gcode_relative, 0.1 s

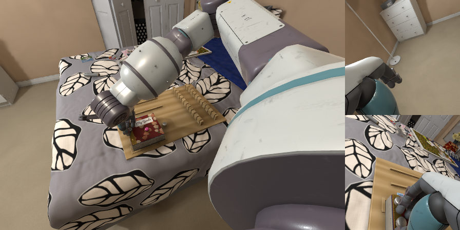R 592 -359 772, -2 -1 -100, 49 -87 0, 25, tips 21 35 153, 34 80 154, 9 81 154. L 789 338 1074, 0 0 -100, -100 0 0, 119, tips 22 14 152, 30 -130 154, 6 -130 154. Base. Head -60 45. Camera 203 -70 1298, 35 -61 -71, -87 -50 0

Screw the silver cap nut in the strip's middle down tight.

T1 G91 G1 X0.2 Y-0.8 Z0.0 A0.2 B0.0 C11.1 S25.8
